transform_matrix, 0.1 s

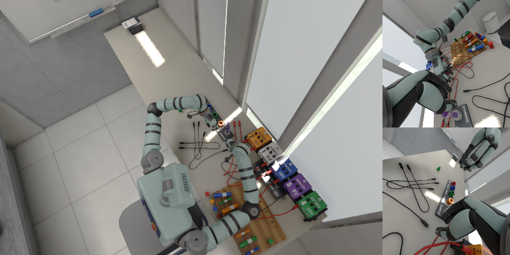R 536 114 129, -1 0 -100, 21 98 0, 18, tips 13 24 104, 17 55 105, 3 55 105. L 494 247 222, 1 0 -100, -35 94 -1, 19, tips 13 -24 104, 18 -55 106, 4 -55 105. Base. Camera 186 -268 1509, 15 40 -90, 86 -50 -8
right matrix: -0.977 0.211 -0.011 0.536 0.211 0.978 -0.002 0.114 0.010 -0.005 -1.000 0.129; gripper: 0.018; thumb: 0.013 0.024 0.104; index: 0.017 0.055 0.105; middle: 0.003 0.055 0.105
left matrix: -0.938 -0.346 0.007 0.494 -0.346 0.938 -0.004 0.247 -0.005 -0.006 -1.000 0.222; gripper: 0.019; thumb: 0.013 -0.024 0.104; index: 0.018 -0.055 0.106; middle: 0.004 -0.055 0.105
base: 0.000 0.000 0.000

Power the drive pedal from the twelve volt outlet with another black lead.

right matrix: -0.972 0.236 -0.006 0.534 0.236 0.972 0.002 0.143 0.006 0.001 -1.000 0.084; thumb: 0.013 0.024 0.105; index: 0.018 0.055 0.106
left matrix: -0.915 -0.403 -0.006 0.476 -0.403 0.915 -0.005 0.300 0.008 -0.002 -1.000 0.222; index: 0.018 -0.055 0.105; middle: 0.003 -0.056 0.105
